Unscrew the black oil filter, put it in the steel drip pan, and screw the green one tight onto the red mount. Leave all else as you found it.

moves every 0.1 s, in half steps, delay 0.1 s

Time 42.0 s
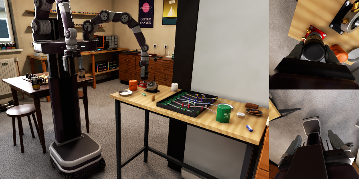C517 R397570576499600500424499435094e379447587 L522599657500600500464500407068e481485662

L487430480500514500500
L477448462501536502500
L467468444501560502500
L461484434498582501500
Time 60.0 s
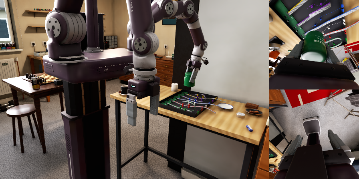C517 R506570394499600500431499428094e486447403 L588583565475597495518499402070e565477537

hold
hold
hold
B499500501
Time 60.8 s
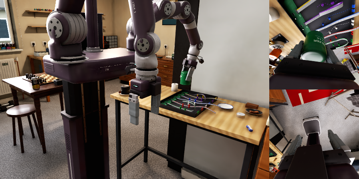C517 R508570397499600501433500426094e487447407 L584583572474597495522501402070e561478545

B452527556
B445529564
B445530567
B447530565
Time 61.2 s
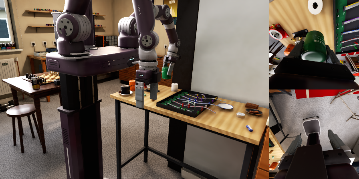C517 R511570432499600500448499415094e490447432 L554584618476597489539500408070e541478580

B451528561
B457524553
B465520542
B476514529
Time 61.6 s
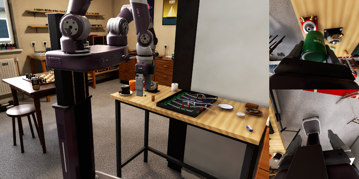C517 R509570462499600499463499407094e488447460 L520584653479597485554499416070e512478615

B489507514
hold
hold
hold
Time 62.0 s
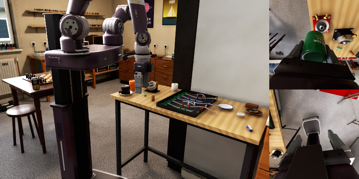C517 R508570468499600500466499406094e486447468 L511583659479597485557499418070e502478624

hold
hold
hold
hold
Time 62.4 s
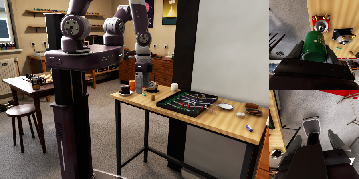C517 R508570468499600500466499406094e486447468 L512584659479597485557500418070e503478624

hold
hold
hold
L503506497
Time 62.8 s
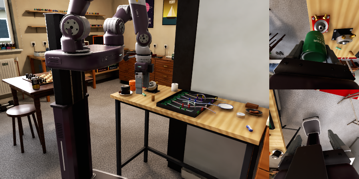C517 R508570468499600500466499406094e486447468 L512583659479597485557500418070e503478624

L508516494500498500500
L517530488
L526540485502496499500
L525548483
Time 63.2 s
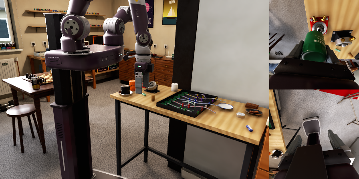C517 R508570468499600500466499406094e486447468 L515589657479597485558500419070e504481624

L519546488
L509540492500498500500
L503532497
L499526498
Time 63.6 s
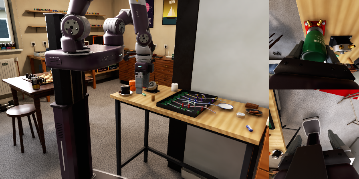C517 R508570468499600500466499406094e486447468 L519599655479596484560500420070e508490624

L497520499
L497512497
L497504499502506499500
L497500499501534497500
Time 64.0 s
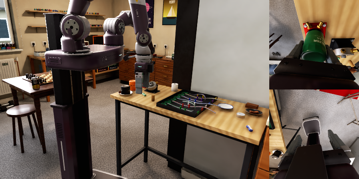C517 R508570468499600500466499406094e486447468 L519603656479597485560500420070e508495625

L496500500500564500500
L496500500500578500500
L496500502500582500500
L496500502500582500500
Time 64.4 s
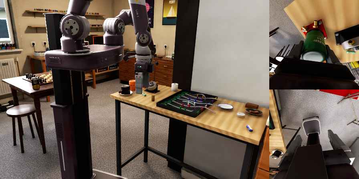C517 R508570468499600500466499406094e486447468 L519603656475597496518500402070e510493623

L498500501500582500500
L498500501500582500500
L500500500500584500500
L500500500499582498500
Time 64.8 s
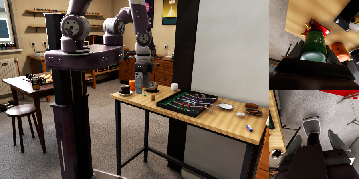C517 R508570468499600500466499406094e486447468 L519603658476597511460501408070e512489620

L501500497499582498500
L501500497500582500500
L501500497500582500500
L500500496500582500500
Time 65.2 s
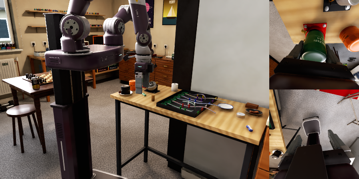C517 R508570468499600500466499406094e486447468 L520603659485597521419501441070e510486619

L502498495500576500500
L499494494498550501500
L497488493
L497488493500504500500
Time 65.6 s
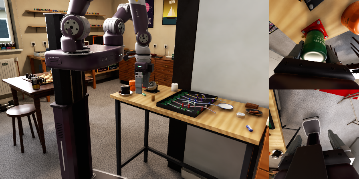C517 R508570468499600500466499406094e486447468 L521603659497597525401500489070e507484619

hold
hold
hold
L498488494502500499520
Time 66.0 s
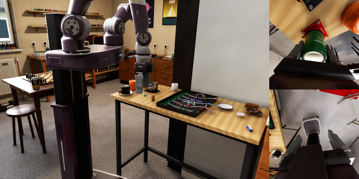C517 R508570468499600500466499406094e486447468 L521603659497597525401500489070e507483619

hold
hold
L497496497
L498502501498492501500
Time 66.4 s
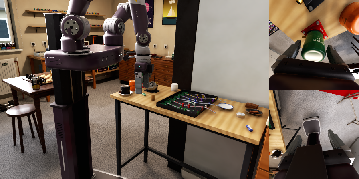C517 R508570467499600500466500406094e486447468 L521601658498597526401500489090e507482619

L496502502490456498500
L495500498483418496500
L495500493481398491500
L500500489481396486500
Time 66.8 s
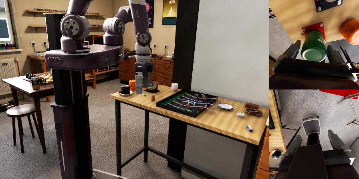C517 R508570468499600500466499406094e486447468 L520602658492599515413500451090e509483622

L501498491484396483500
L501498493488396481500
L501498497494394487500
L499500498499394494500
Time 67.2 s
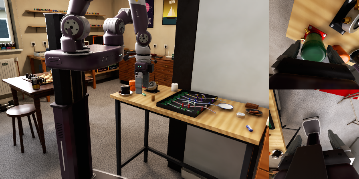C517 R508570468499600500466500406094e486447468 L521602656498600501463500407090e506484625

L499500498501396497500
L499498498500398500500
L497498499500396500500
L497498499500402500460
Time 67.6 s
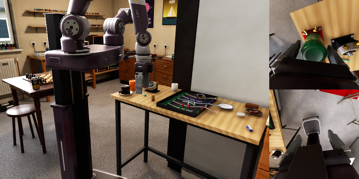C517 R508570468499600500466499406094e486447468 L521603656500600500547500412090e505484626

L497498499500438500460
L499498498500478500460
L499498498500498500490
L499498498500508500490
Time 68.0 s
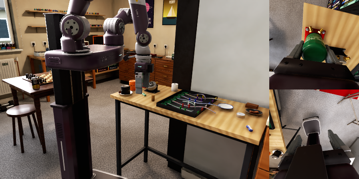C517 R508570468499600500466499406094e486447468 L521603656500600500576500435069e505485626

L497498499500548500490
L497498499500590500500
L499498498500610500500
L499498498500612500500
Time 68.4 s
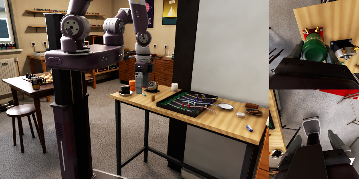C517 R508570468499600500466499406094e486447468 L521603656500600500542500409069e505485626

L499498498500612500500
L499498498502614499500
L498498496502614499500
L498498496500614500500
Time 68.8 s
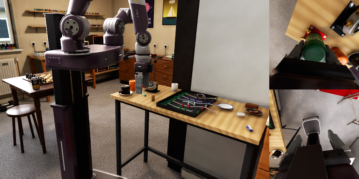C517 R508570468499600500466499406094e486447468 L521603657500600500461500408069e505485626

L498498496500614500500
L498498496501614497500
L498498494499614498500
L498498494499612498500
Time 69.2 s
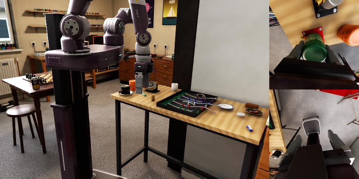C517 R508570468499600500466499406094e486447468 L521603657500600500405500467069e505485626

L498498494501614497500
L498498494501614497500
L498498494499614498500
Re499500503 L498498494499612498500e503500507
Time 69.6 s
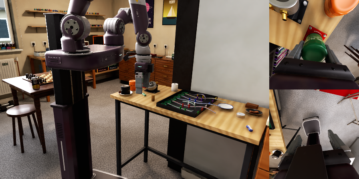C517 R508570468499600500466499406094e486447468 L521603657499600500413499548069e505485625

L496498495499614498500
L496498495499614498500
L496498495499612498500
L496498495499614498500
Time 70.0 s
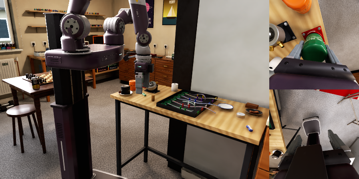C517 R508570468499600500466499406094e486447468 L521603657500600500467500594069e505485626

L496498495498614501500
L494498496498614501500
L495498498498612501500
L495498498498614501500
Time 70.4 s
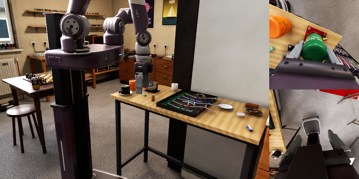C517 R508570468499600500466499406094e486447468 L521603657500600501557500582069e505485626

L495498498500614500500
L495498498500612500500
L497498497500614500500
L497498497500606500500
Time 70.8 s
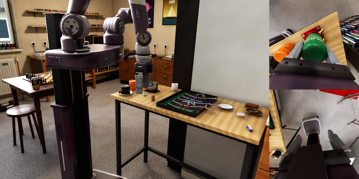C517 R508570468499600500466499406094e486447468 L521603656500600501599500513069e505485626

L497498499500566500500
L497498499500526500500
hold
hold
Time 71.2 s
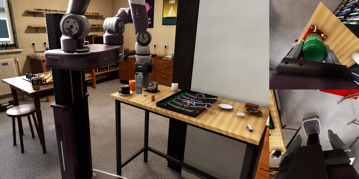C517 R508570468499600500466499406094e486447468 L521603656500600501596500473069e505485626

L497498499500500500521
hold
hold
hold
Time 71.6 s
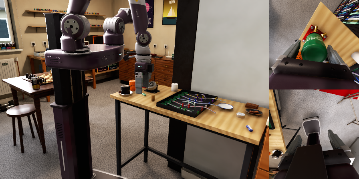C517 R508570468499600500466499406094e486447468 L521603656500600500596500473090e505485626

L499498498500492500500
L499498498500452500500
L497498499500412500500
L497498499500392500500
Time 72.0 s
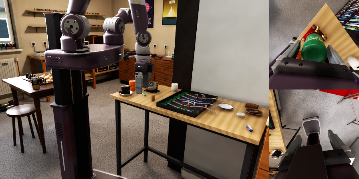C517 R508570468499600500466499406094e486447468 L521603656500600500599500486090e505485626

L497498499500386500500
L499498498500384500500
L499498498500386500500
L499498498500388500500
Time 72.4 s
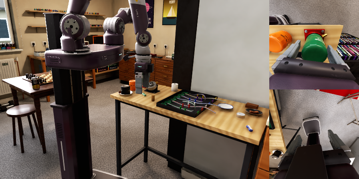C517 R508570468499600500466499406094e486447468 L521603656500600500571500571090e505485626

L497496499500386500500
L497496499498386501500
L498498496498386501500
L499498498500388500500
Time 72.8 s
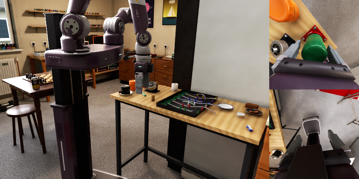C517 R508570468499600500466499406094e486447468 L521603656500600500494500600090e505485626

L499498498500388500500
L497498499500386500500
L497498499500386500500
L497498499500388500500
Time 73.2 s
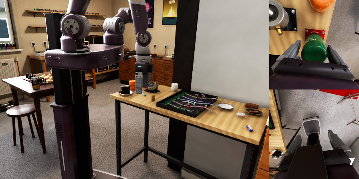C517 R508570468499600500466499406094e486447468 L521603656500600500422500563090e505485626

L499498498500388500500
L499498498500386500500
L499496498500386500500
L498496501500386500500
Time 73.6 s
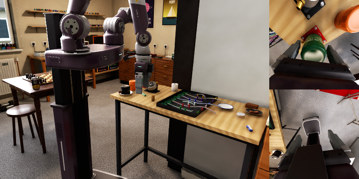C517 R508570468499600500466499406094e486447468 L521603656500600500401500485090e505485626

L497498499500386500500
L497498499500388500500
L499498498500388500500
L499498498500386500500
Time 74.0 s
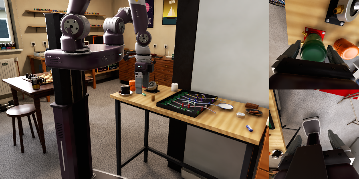C517 R508570468499600500466499406094e486447468 L521603656500600500445500417090e505485626

L499498498500386500500
L498498501500386500500
L497498499500388500500
L497498499500388500500
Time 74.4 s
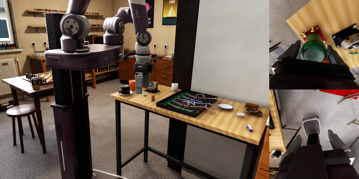C517 R508570468499600500466499406094e486447468 L521603656500600500515500401090e505485626

L499498498501394502500
L499498498501434502500
L498498496500476500500
hold
